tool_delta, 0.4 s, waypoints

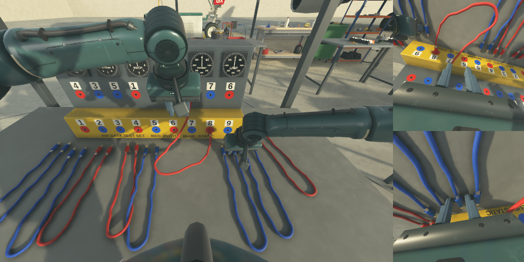R 148 428 396, -2 91 42, -100 0 -4, 31. L -49 223 358, -1 90 43, -100 0 -2, 31. Base. Head 0 40. Camera 443, 0 64 77, 100 0 0

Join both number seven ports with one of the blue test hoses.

R500500500500500500469 L500500500 B500500500 E500500
